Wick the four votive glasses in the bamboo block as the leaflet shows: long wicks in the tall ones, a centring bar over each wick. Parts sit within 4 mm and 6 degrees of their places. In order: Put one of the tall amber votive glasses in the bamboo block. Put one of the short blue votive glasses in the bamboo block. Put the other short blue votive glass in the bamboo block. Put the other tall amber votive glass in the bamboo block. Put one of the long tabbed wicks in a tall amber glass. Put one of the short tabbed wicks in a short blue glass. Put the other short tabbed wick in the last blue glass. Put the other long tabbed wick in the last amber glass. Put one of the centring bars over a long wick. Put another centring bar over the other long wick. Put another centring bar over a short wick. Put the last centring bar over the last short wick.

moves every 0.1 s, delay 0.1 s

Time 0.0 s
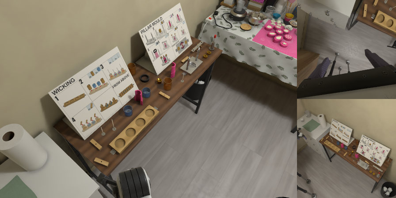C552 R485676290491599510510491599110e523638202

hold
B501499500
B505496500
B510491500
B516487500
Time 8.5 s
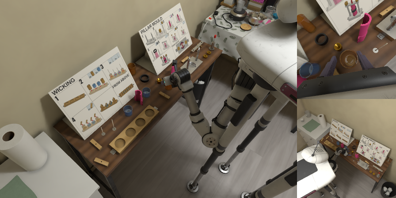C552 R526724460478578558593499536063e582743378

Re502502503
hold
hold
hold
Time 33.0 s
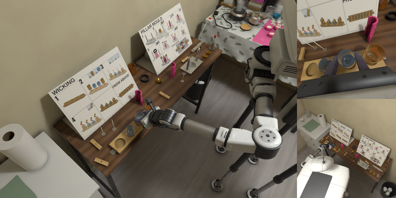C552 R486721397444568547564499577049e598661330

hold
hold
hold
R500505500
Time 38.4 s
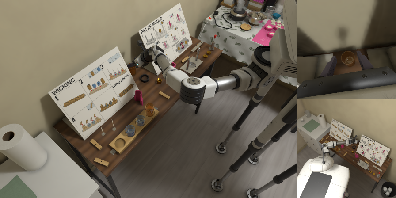C552 R472717491439567541556500583063e540656384

R495523504e497514505
R496519503e497512506
R497513502e499508502
Re500504500
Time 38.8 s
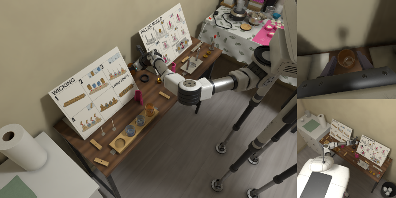C552 R471725492439567541556500583063e539661386

R500502500
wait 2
R500500500500500500460
R500500500500500500460
R500500500500500500460
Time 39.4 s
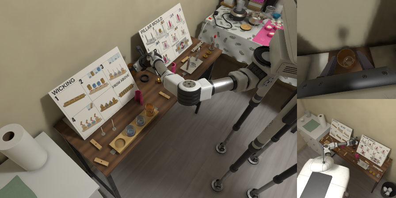C552 R470725492439567541556500583063e539661386

R500500500500500500460
R500500500500500500490
R500500500500500500490
R501496500500500500490
R502489499
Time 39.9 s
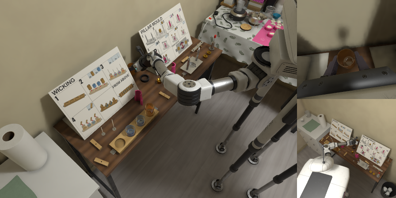C552 R471725492439567541556500583049e539661386

R503480497
R504472494500499500500e504481493
R506469488500497500500e506478490
R510470482500496500500e509478485
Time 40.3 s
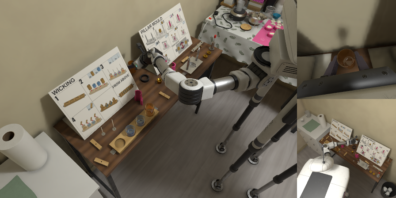C552 R472715490438567540555500583049e541654383

R513473475501494500500e513480478
R516475468501493500500
R517478462500493500500
R518482456499493500500
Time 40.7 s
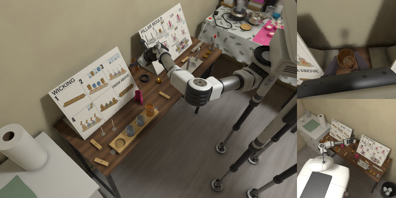C552 R478704478435567535547500588049e548646371

R518486452500492500500e528485466
R516488449500492500500e531486466
R513491448500492500500e532490468
R510493447500492500500e534492468
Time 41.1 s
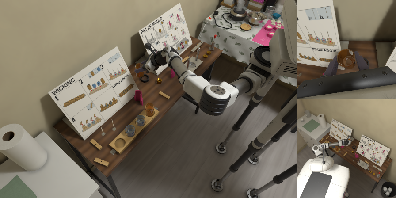C552 R485698457431567527537500593049e561640356

R507496446500492500500e535494471
R504497446500492499500
R501498446500492499500
R498499446500491500500e532498480
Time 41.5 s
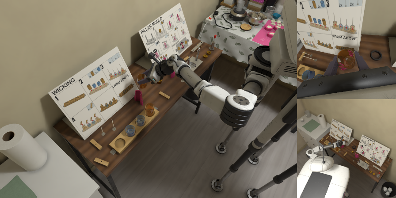C552 R488696434429567519525500597049e577639344

R495501447500492500500e529499484
R491501447499492500500e526500486
R487502447500492500500e522502489
R484503448500492500500e517503491
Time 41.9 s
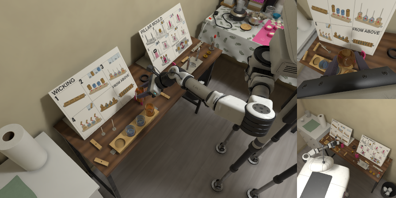C552 R485696411427567510513500599049e588639338

R482505449500492501500e512503494
R479507450499491501500
R476509452500491500500
R475511454500492500500
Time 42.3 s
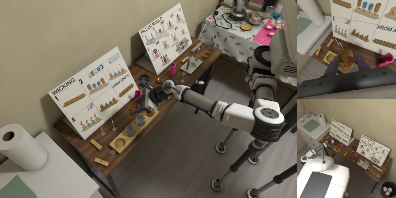C552 R476699389426567501501500600049e591641336

R474514458500492500500
R474519461499492500500e487515502
R478523468499493501500e488515502
R483526477500495501500
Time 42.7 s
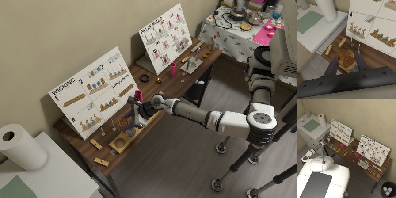C552 R465706371427567492489500599049e587648336

R489524485
R495519493500499500500
R498511498
R499504500
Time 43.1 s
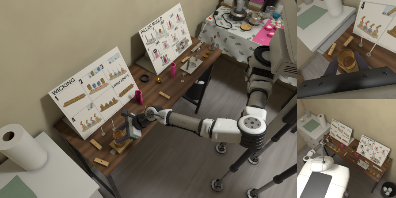C552 R460716365427567489486500599049e584654336

hold
hold
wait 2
R500505500
R500511500
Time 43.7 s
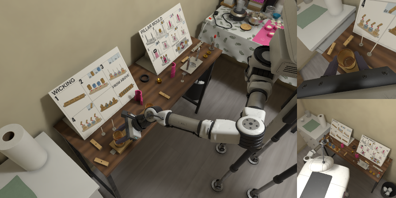C552 R460717365427567489486500599049e584655336

R500512500
R500510500
R501509500
R501508500
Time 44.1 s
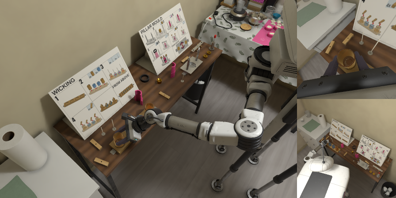C552 R460721365427567489486500599049e584658336

R500505500
hold
R500501500
hold
R500501500500500500514
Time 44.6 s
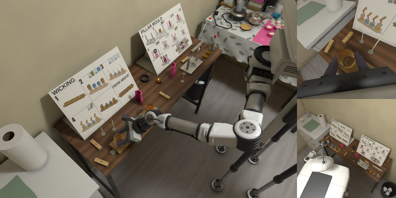C552 R460723365427567489486500599049e584659336

hold
hold
hold
hold
hold
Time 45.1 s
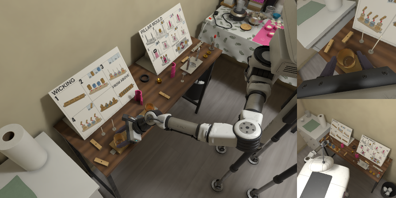C552 R460723365427567489486500599063e584659336

R500498500
R500492500
R500485500e500487501
R500476500e500480502
R499469503e502477502
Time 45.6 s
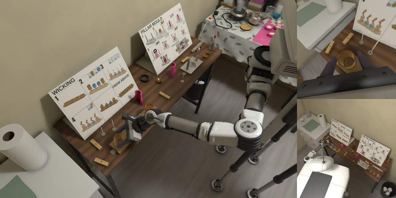C552 R460719365427567489486500599063e584654336

R498469509
R495473518500499500500
R492482529
R489490537500499500500
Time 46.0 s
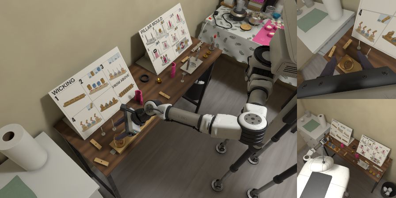C552 R459706371427567489485500599063e581648339

R489497537
R491501533500499500500
R494503523e484500511
R496503513
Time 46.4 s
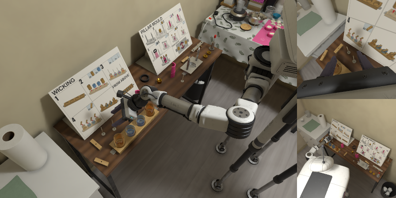C552 R455705386427567488484500599063e572648345

R498502505
hold
hold
hold
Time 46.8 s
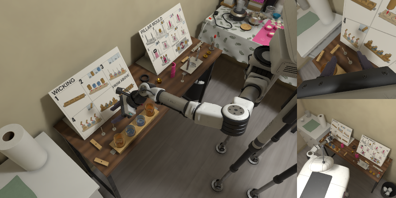C552 R454706388427567488484500599063e571648345

hold
R498509500500499500467
R495518499
R493522499500500500500
R494520498
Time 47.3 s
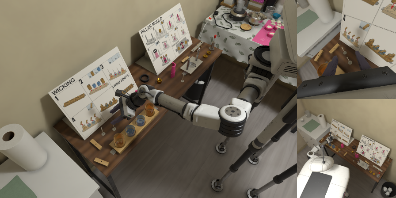C552 R452712388427567487483500599040e569653346

R495516499
R496512500
R498507500
hold
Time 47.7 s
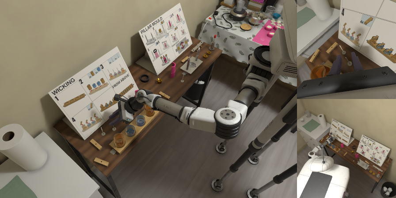C552 R451718387427567487483500599030e568656347

hold
hold
hold
R500500500500500500470
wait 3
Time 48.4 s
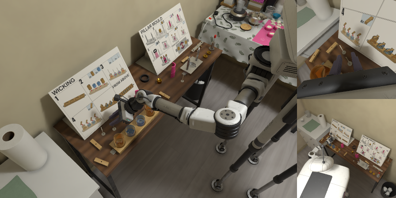C552 R451718387427567487483500599015e568656346

hold
hold
R501496500
R503489500
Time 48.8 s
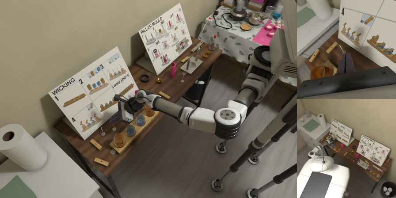C552 R451718387427567487483500599001e568656346

R503480500e504485499
R502472499e506479499
R502465495500501500500
R505460489
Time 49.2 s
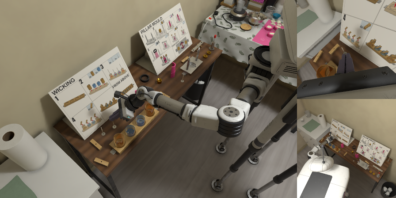C552 R452708387427567487483500599001e570648346

R508464481500501500500
R511474473
R513487466500501500500
R514497464e526496486
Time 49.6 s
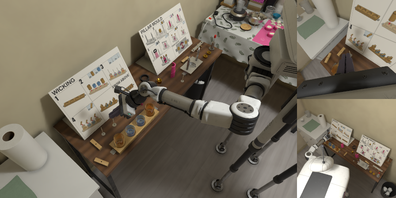C552 R456694377427567488485501599001e580642341

R512501470e522498489
R508503480500501500500e515501492
R504504489e509502495
R502503495
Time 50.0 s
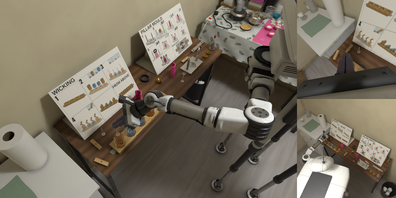C552 R460695366426567489486500599001e587642338

hold
R500500500
hold
hold
R500508499
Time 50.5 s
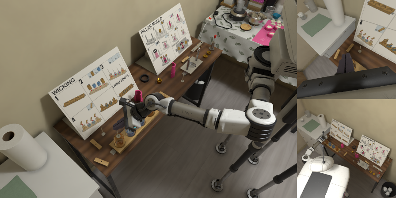C552 R460695365426567489486500599001e587642337

R500517498
R500527499
R500533500
R500532501
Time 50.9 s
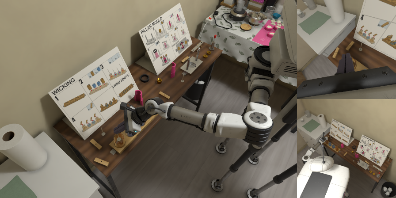C552 R461706365427567489486500599001e586649336

R500525500
R500517500e498507500
R500511500e499504500
R500505500
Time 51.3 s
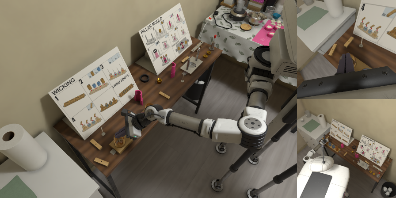C552 R460714365426567489486500599001e585653336

hold
hold
hold
R500500500500500500529
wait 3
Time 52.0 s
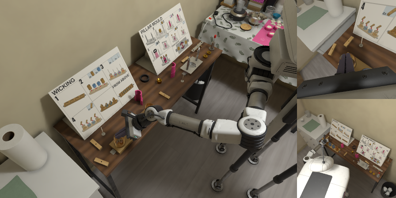C552 R460714365426567489486500599005e585654336

hold
hold
R500499500
R500492500
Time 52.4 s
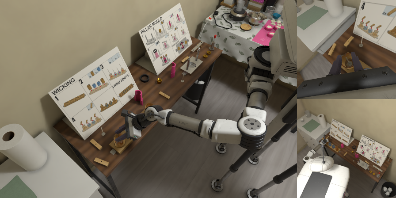C552 R460714365426567489486500599030e585654336

R500484500
R498479501
R495479504
R487485511500499500500
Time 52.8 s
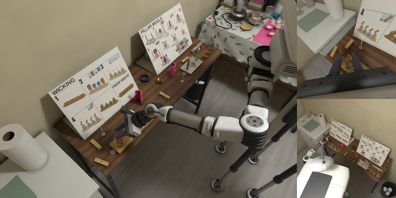C552 R460706366426567489486500599030e585649337

R478491518500498500500
R469497525500498500500e466501520
R464502529500497501500e463504524
R469511525
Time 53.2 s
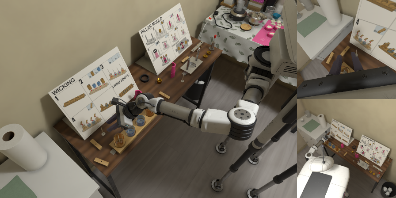C552 R447705376426567487483500598030e571650345

R478518518500498501500
R488518509
R495515504
R499508501
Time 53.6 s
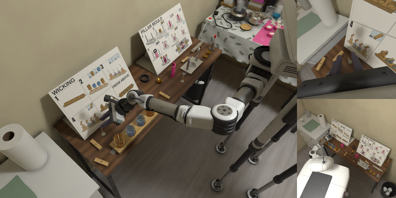C552 R441712381426566486481500598030e564655350

hold
hold
R500500500
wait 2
R497509500
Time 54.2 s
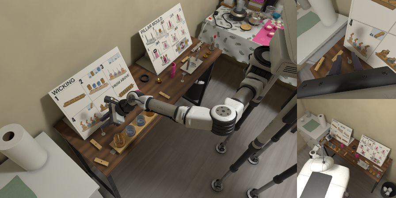C552 R441712381426566486481500598030e564656350

R494517499
R493521498
R494520497
R495516498
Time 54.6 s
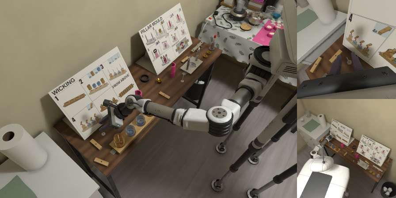C552 R438720380426566486481500598030e562661351

R497512500
R498506500
hold
hold
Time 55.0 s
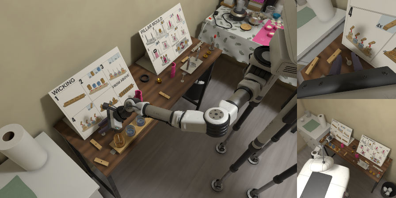C552 R437724380426566486481500598030e561663352

hold
R500500500500499500470
hold
hold
hold
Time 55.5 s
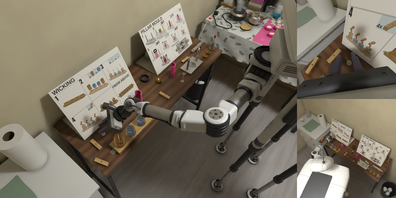C552 R437724380426566485480500598015e561663352

hold
hold
R501496500
R503489500e503488498
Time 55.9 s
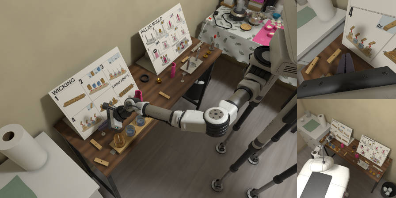C552 R437723380426566485480500598001e561663352

R505479500500501500500e505483496
R507469500
R515467501500501500500
R527470501500502500500
